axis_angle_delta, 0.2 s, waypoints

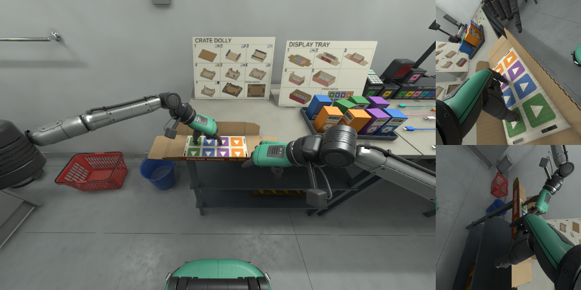R 403 -132 48, 23 -7 -97, 36 93 2, 61, tips 15 -5 125, 14 99 126, 6 43 74, -10 40 66, -22 39 60. L 551 40 16, 15 0 -99, 2 100 1, 56, tips 11 1 125, 13 -98 125, 6 -43 73, -10 -40 65, -21 -39 58. Base. Head 0 38. Camera 155 0 437, 68 0 -74, 0 -100 0

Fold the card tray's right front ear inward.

right position: -0.3 -6.4 0.0; rotation: 0.27 0.83 -0.49 15.5; gripper: 6.0; thumb: 0.1 0.0 0.0; index: 0.0 0.0 0.0; middle: 0.0 0.0 0.1; ring: 0.0 0.0 0.0; little: 0.0 0.0 0.0
left position: -0.1 0.3 -1.5; rotation: 0.83 0.54 0.16 0.7; gripper: 5.9; thumb: 0.4 0.2 0.0; index: 0.2 0.0 0.0; middle: 0.0 0.0 0.0; ring: 0.0 0.0 -0.1; little: 0.0 0.0 0.0
base: 0.0 0.0 0.0
head: 0.6 0.0
